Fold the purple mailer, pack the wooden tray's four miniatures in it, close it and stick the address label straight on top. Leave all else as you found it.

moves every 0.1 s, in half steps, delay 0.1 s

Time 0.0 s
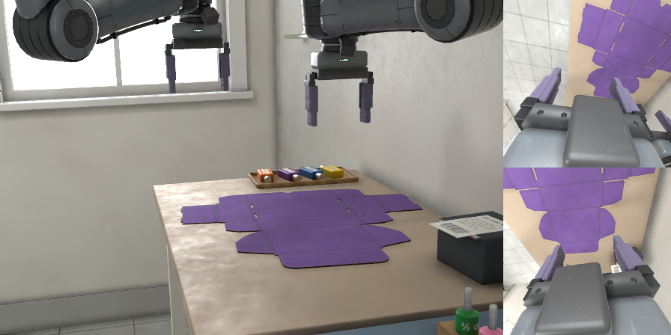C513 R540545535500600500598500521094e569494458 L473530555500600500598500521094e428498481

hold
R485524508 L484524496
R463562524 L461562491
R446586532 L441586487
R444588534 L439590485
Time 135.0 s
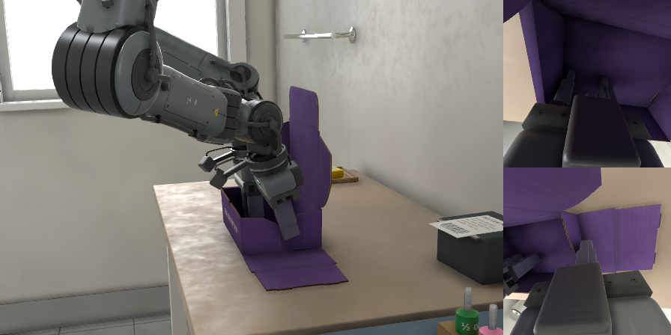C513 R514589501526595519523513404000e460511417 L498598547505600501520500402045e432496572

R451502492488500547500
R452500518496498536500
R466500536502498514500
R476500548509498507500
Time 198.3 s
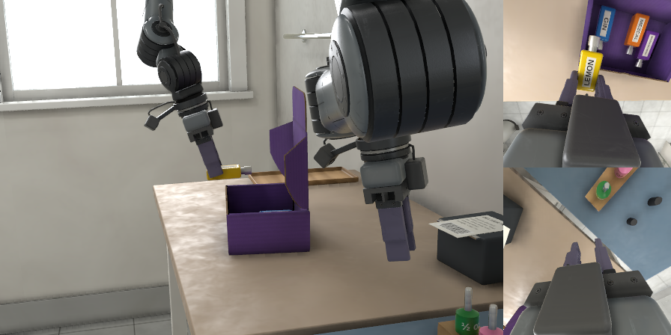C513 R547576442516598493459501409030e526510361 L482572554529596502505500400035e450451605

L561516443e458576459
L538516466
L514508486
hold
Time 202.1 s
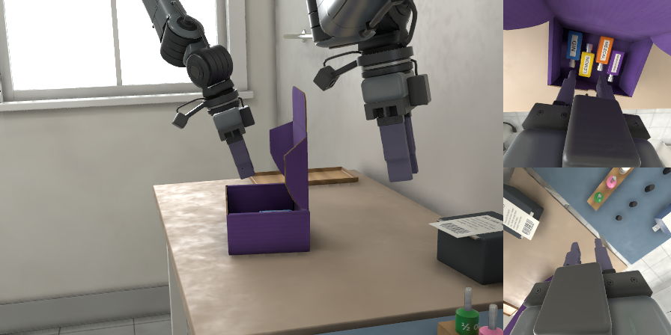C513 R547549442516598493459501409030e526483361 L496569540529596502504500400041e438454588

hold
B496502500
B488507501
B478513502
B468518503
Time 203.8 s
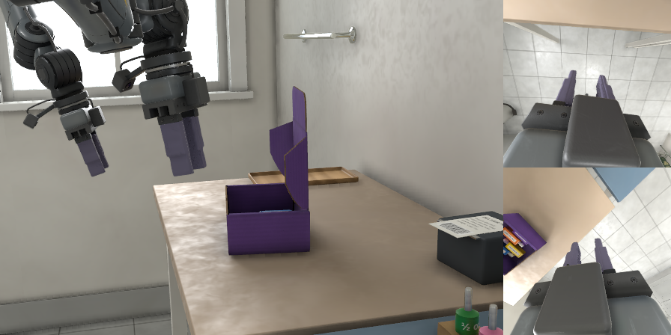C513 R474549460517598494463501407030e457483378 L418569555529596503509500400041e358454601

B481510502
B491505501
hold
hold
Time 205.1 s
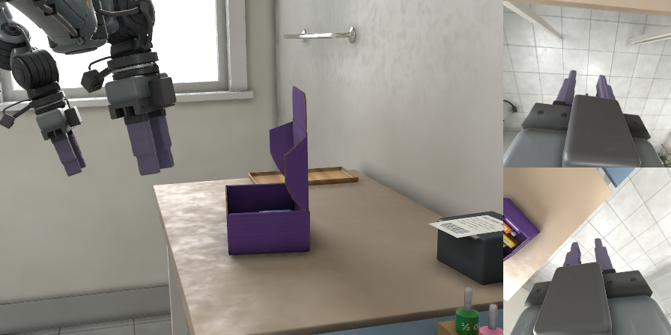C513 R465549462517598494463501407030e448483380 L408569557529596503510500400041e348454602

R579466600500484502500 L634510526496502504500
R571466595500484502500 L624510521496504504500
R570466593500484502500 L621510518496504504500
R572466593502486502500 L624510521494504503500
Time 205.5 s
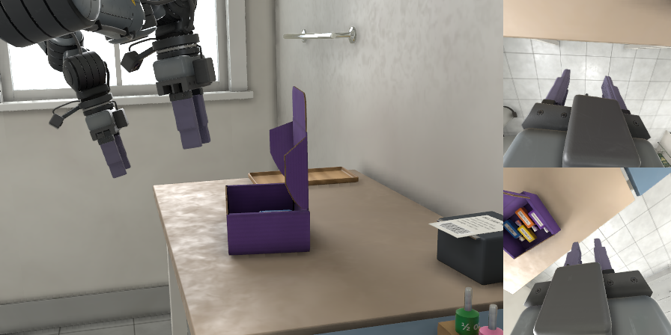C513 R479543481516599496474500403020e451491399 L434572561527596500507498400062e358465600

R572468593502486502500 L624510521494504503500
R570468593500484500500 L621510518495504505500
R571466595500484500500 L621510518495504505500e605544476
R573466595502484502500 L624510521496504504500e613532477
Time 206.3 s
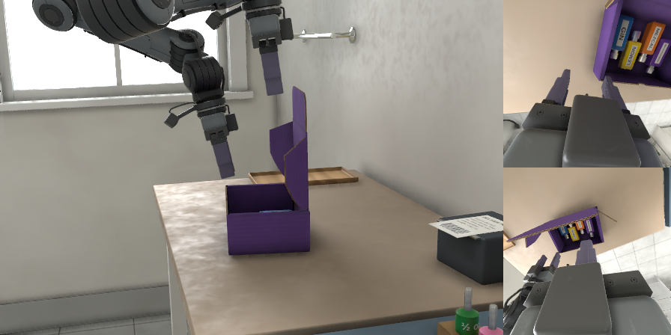C513 R512528523513599499497499400000e462490447 L488576570521597491502490401062e402484588

R534482554502492502500 L494502501
hold
R502502496
R500502498500500498500
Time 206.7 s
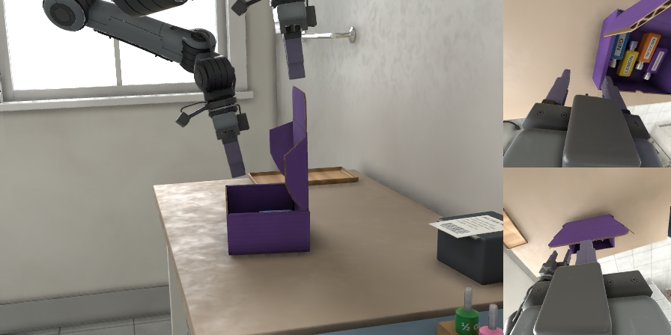C513 R520524535511599500504500400000e466483461 L491576570521597490502489401062e405484587

hold
R500500500
hold
R500506498 L500506500
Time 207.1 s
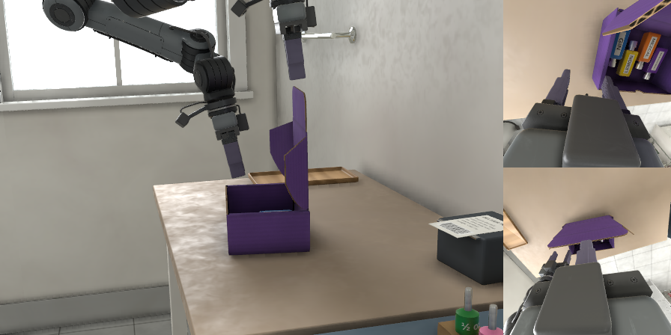C513 R520524535512599500504500400000e466483460 L491576570521597490502489401062e404484587

R502518500 L500516500
R500526500 L500524500
R500524500 L500526500
R488518499 L500520500
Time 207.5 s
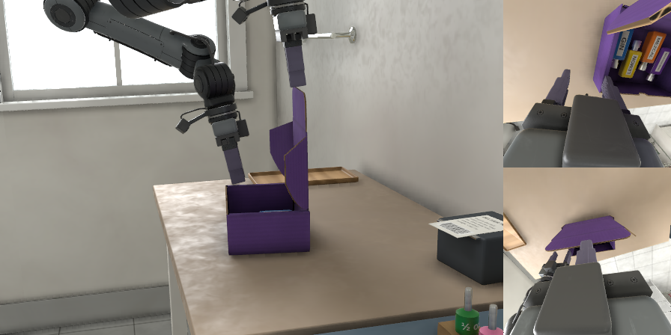C513 R521528535512599500504500400000e465483461 L491580570521597490502489401062e405484586

R470514497
R454518497500500498500
R446524496500500496500
R456526497500500496500 L500514500506498499500
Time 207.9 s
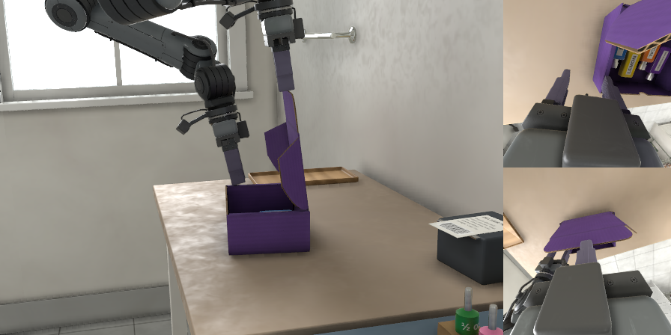C513 R514529535514599501504500400000e463485458 L491580570521597488501487401062e406484586

R478522497500500498500
hold
hold
hold
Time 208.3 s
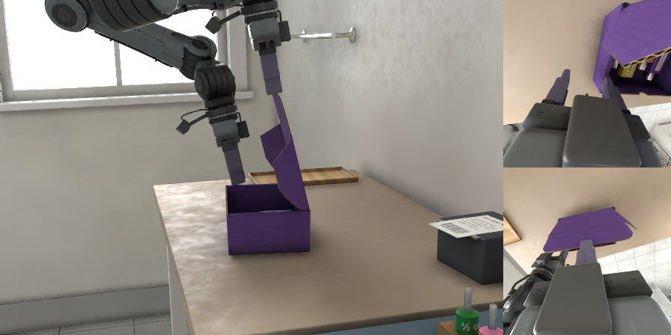C513 R510530534516599501504500400000e462487455 L491580570521597488501487401062e406484586

hold
R496518498500500486500
R494520499501500470500
R490520499502498468500
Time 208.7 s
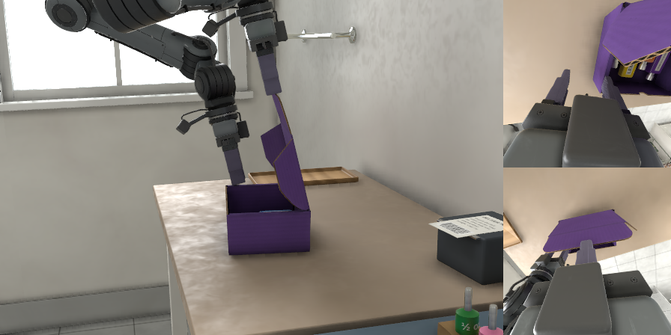C513 R509530534524597500504500400000e463487453 L491580570521597488501487401062e406484586

R490520499501498474500
R494518497502500484500
R500516498
hold
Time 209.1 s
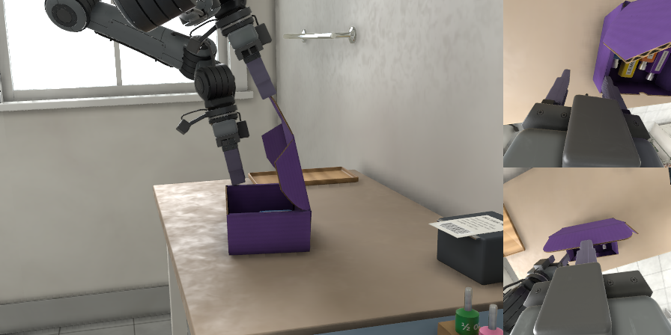C513 R507531534540592502504500400000e469487447 L491580570521597488501487401063e406484586

hold
hold
R492524497499500506500
R480534498499500510500
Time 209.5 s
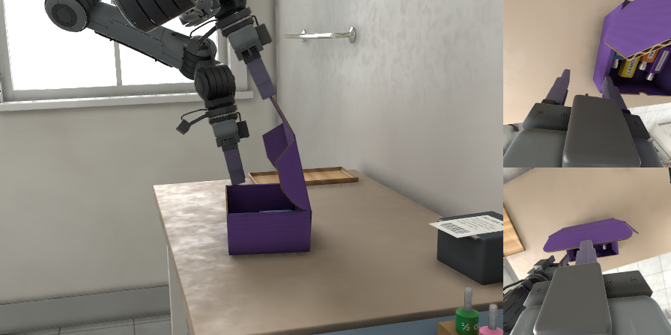C513 R507532534539592502504500400000e469487447 L491580570521597488501488401062e406484586

R474548497499498508500
R474556497499498506500
R480560498
R492560499
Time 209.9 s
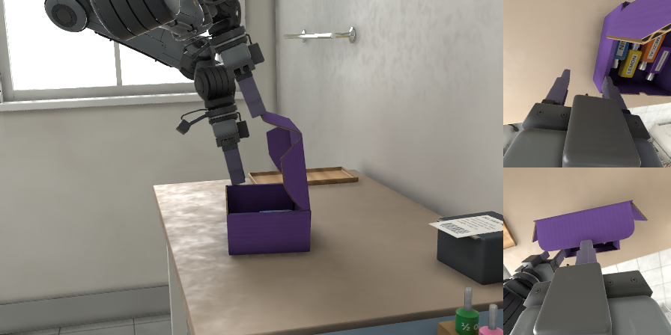C513 R502542534534594501505500400000e463489447 L491580570521597488501488401063e406484586

R504558498500500496500
R508548499501500494500
R498500498500500502500
R488450497500500514500
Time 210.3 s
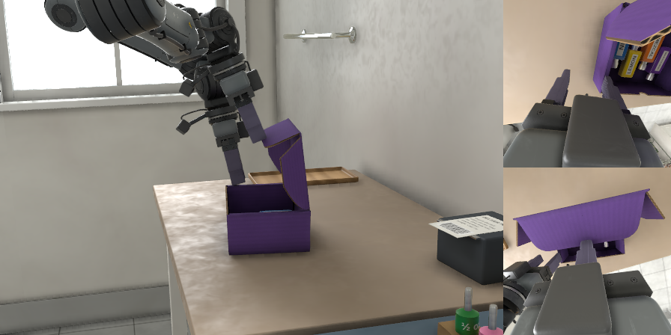C513 R502552534536593501504500400000e459491448 L491580570521597488501488401063e406484586

R495428491500500520500
R506426485497500522540 L502510502
R515434474498500518540 L514486516502494502500
R523444462500506516540 L528456534498488504500
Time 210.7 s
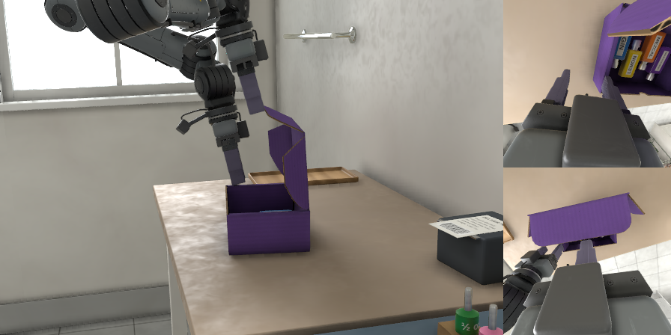C513 R502536532522597501504500400000e459490448 L491580570520597488502487401062e406484586

R544470447508530515540 L544442551491484505500
R564496433514558514540 L549448562489482509500
R571506424516570514540 L554450559487482511500
R573510428517568512540 L557450549487484509500
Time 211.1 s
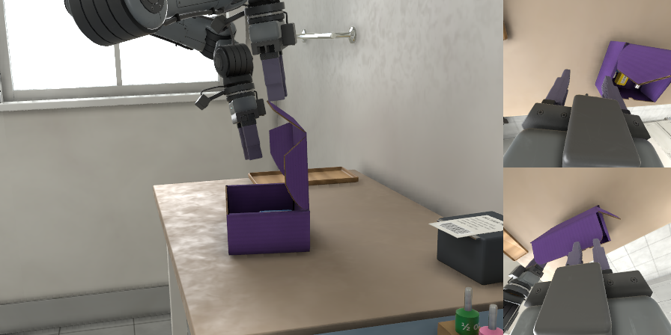C513 R513531519512599504474507404031e459492444 L501569582517597484515481403062e415480588

R573528442511550507500 L563446526491490505500
R565544457505528505500 L564446503
R541532477502512502500 L541466497
L512490499
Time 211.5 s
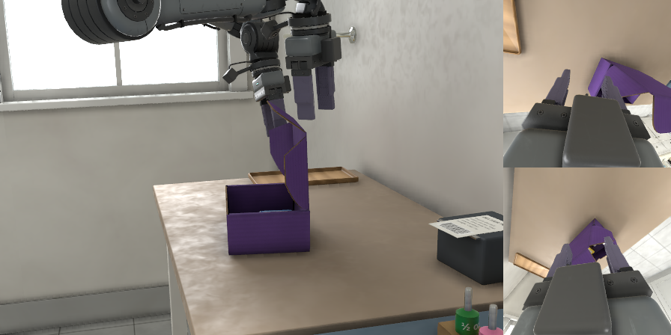C513 R527538507507599509444512418063e456492446 L514557586515597479522476405062e432472588

R498502502500500498500
hold
hold
hold
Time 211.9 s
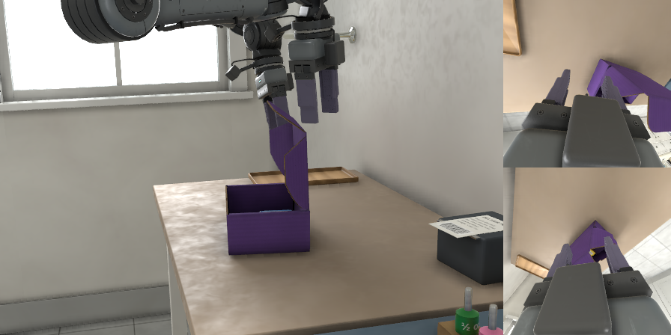C513 R528538507508599509444512418063e456492446 L515556586515597479522477405062e433471587

R498548504 L511502479
R493590505 L519502460
R483576506 L509500457
R479536510 L496500467
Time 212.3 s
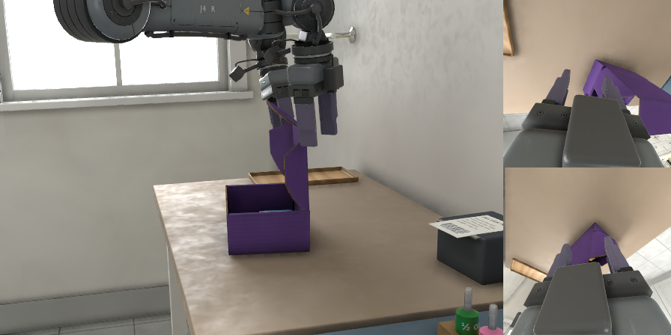C513 R527550507508599509444512418063e452492450 L517557581515597479521477405062e435471585

R474514517 L481502472
R467508520e485506490 L473504475
R467506522e487506488 L473506477
R471506523500500498500e489502495 L477506475
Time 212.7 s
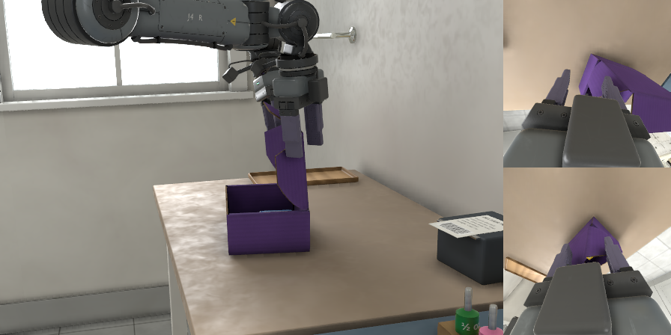C513 R520553511508599509444512418064e449493450 L512557575515597480522477405062e430475584

R479506526501500494500 L483506474
R481506524501500488500 L485508476
R476510513501500474500 L480516484500500502500
R465516504503500460500 L471524491
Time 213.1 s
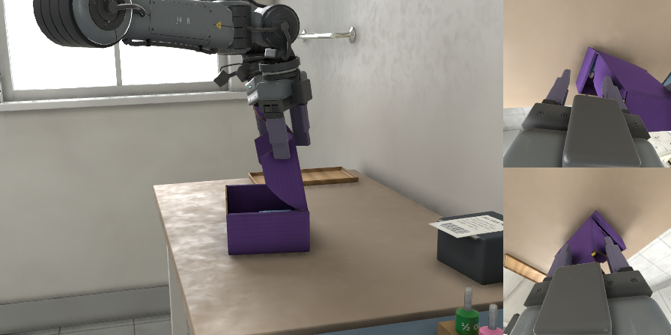C513 R516554516516598509445516418064e447493449 L508558570515597480522477405062e425478584

R460522497503500456500e468518444 L466532494
R462524498503500456500 L468534496
R466524500503500456497 L474532499
R466526498503500454509 L478532499
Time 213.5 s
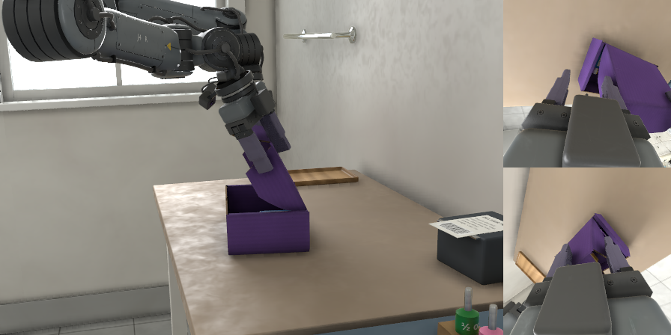C513 R508559516548587511454535418064e441497437 L502565569514597480522477405062e420481584

R468530498501500454500 L478534497
R472530499501500458500 L482534498
R482520500501498476500 L490520499
R494508499499498492500
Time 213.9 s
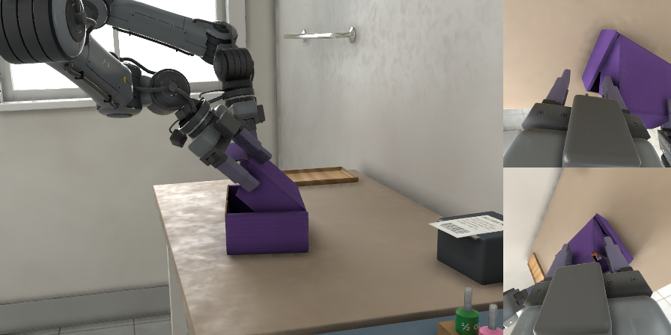C513 R501564516573567512468549419063e436497436 L497572569514597480522477405062e416483583

L504498498
hold
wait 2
R488518499489496511500 L499470510506528497500
R476534497479490524500 L496442520511556493500
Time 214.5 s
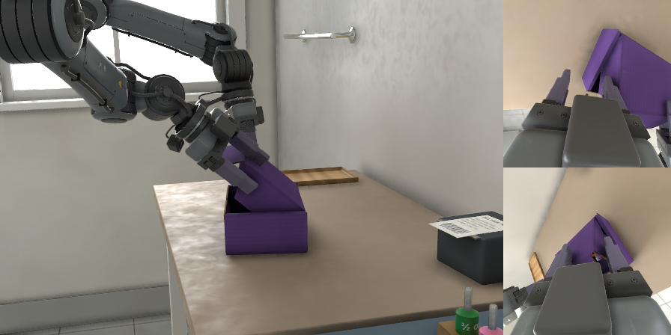C513 R501564515574566512469550419063e435497437 L497572569514597480522477405062e415483583

R478542499476480533500e515500494 L492432517513566493500
R490534499477474540500e524500485 L486436502515566494497
R514492498481474540500e530500481 L488440480515564494500e506474531
R534450500486474537500 L486446468515566496500e516466534
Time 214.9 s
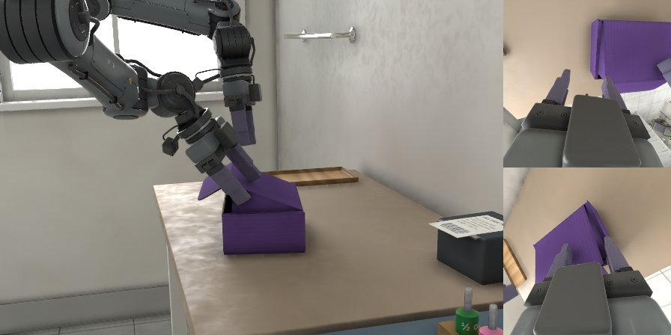C513 R497572515556582509472529409063e438497436 L495559571511598484475487404062e415478591

R554434502487474539500 L489454456515566496497e526458535
R561442493491476539500 L492466447513566495500e535456530
R537470456500478532500 L495478439513566493500e544458519
R508504414507482523500 L496488431515564494500e553460508
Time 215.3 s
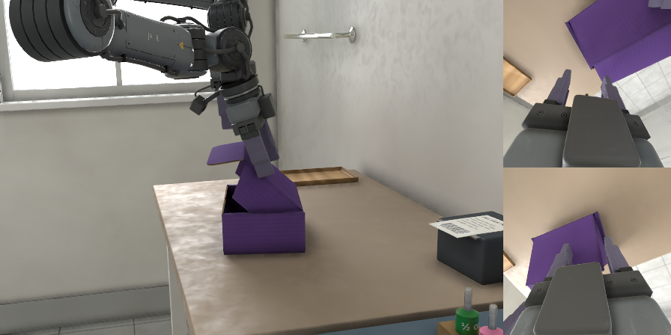C513 R508560515528596509484514402063e444496436 L493549562509599491431499428059e420470598

R495532407510484517500 L495494425515564496500e559464497
R500548432510484515500 L500492428513566495500e554478482
R505576470510484515500 L502490432513564493500e547490473
R502594498510486515500e518492548 L500492434513560493500e549484474
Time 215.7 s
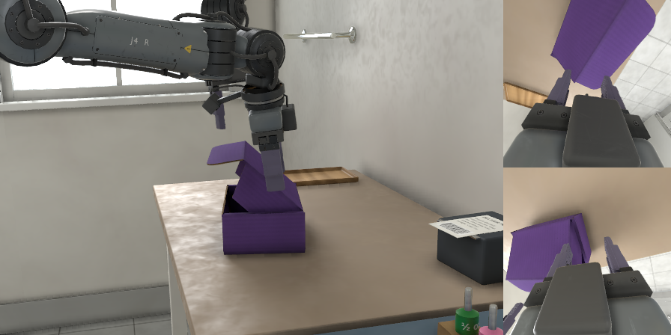C513 R508565498511598518495519402063e429497437 L492546547510599497405509471059e432463597

R499562508507492511500e525496525 L501494460508536497500e536482484
R502518504 L503496488502512500500
hold
L498502500
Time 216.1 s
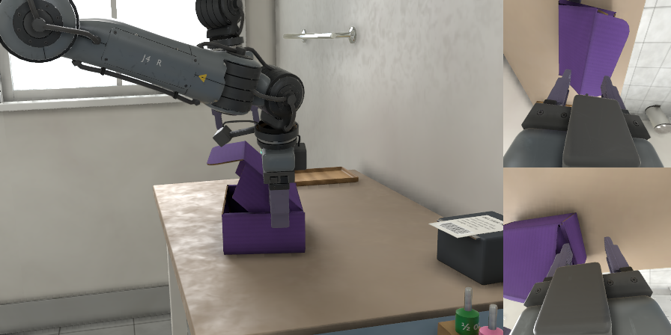C513 R509578498501597524500524403063e432496443 L492545537512599500401512500059e439460594

hold
hold
R495500507500502500500 L493532475500500486500
R490502513 L485562452501502476500
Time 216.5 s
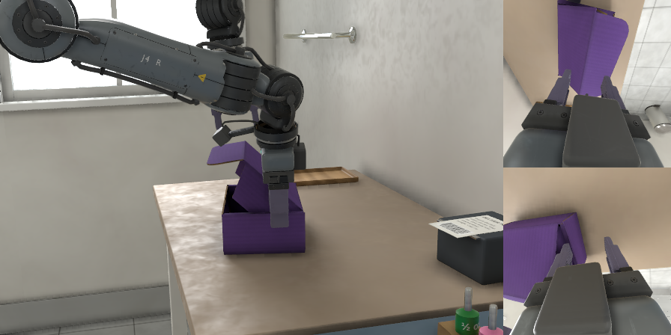C513 R509578498502597524500524403063e432496443 L492545537512599500401512500059e439460594

R487514507500502500500 L482566464501502488500
R498524504 L495554487500500500500
R506524503 L504550500498500496500
R500520500 L502550500499500488500
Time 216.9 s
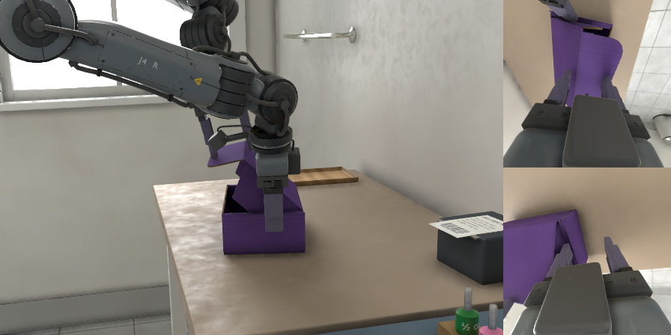C513 R507581500502597524499524403063e433496444 L490558531521598500402521501059e435467591

R496514500 L510548499500500480500
L524542499500500480500
L532530502500500504500
L532518502499502528500
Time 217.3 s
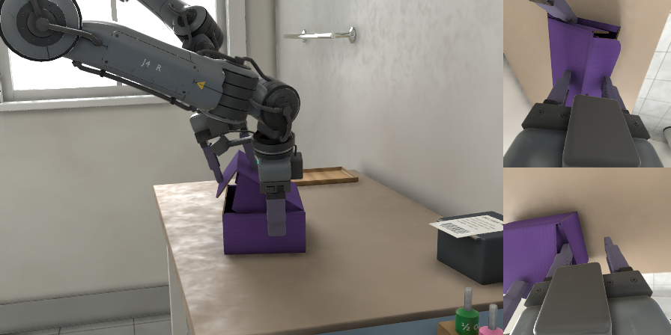C513 R508582500502597525499525403063e433496444 L492569530532595500405532501059e432469590

L524506501499500524500
hold
hold
L496510500501500494500
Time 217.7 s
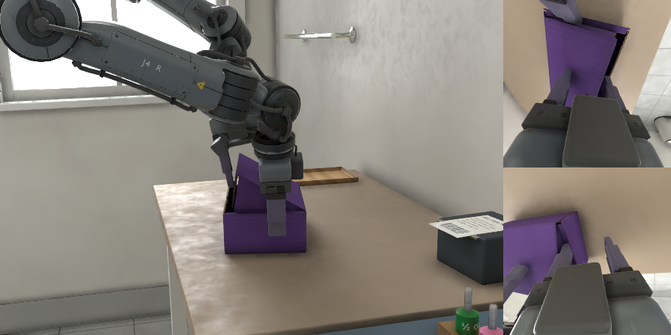C513 R508582500502597526499526403063e433496445 L497571531518598500402518501060e438470583

L494522499499500488500
L490530499500500484500
L486530498500500484534
L476520499500500504500
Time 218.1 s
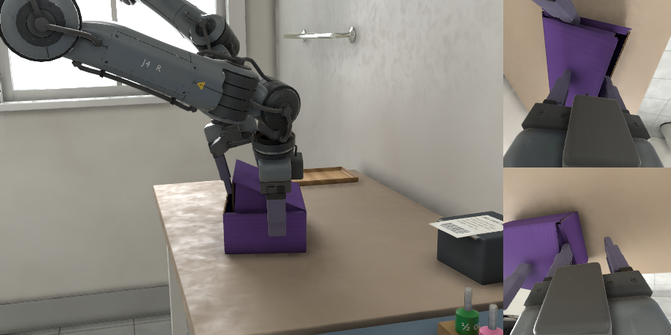C513 R508582500502597526499526403063e433496445 L496574531526596500404526502060e435471585

L466510500499500526500
L464508500500500532500e523502473
L470512499501500528500
L484516498500500520500
